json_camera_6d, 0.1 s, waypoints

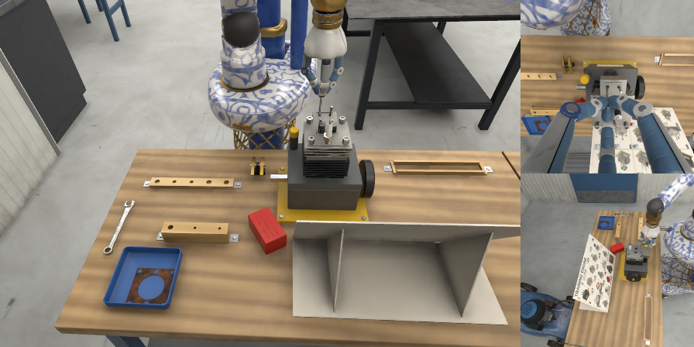R 141 -192 796, 5 71 70, 84 35 -42, 0, tips 0 -8 146, 8 4 146, -6 4 146. Base. Camera 1450, -4 -71 -70
{"arm": {"position": [0.141, -0.192, 0.796], "rotation": [0.542, -0.608, 0.580, 0.839, 0.349, -0.417], "gripper": 0.000, "thumb": [0.000, -0.008, 0.146], "index": [0.008, 0.004, 0.146], "middle": [-0.006, 0.004, 0.146]}, "base": [0.000, 0.000, 0.000]}

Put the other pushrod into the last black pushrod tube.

{"arm": {"position": [0.142, -0.168, 0.819], "rotation": [0.549, -0.605, 0.577, 0.834, 0.351, -0.425], "gripper": 0.000, "thumb": [0.000, 0.004, 0.140], "index": [-0.008, -0.005, 0.135], "middle": [0.009, -0.003, 0.135]}, "base": [-0.001, 0.000, 0.001]}
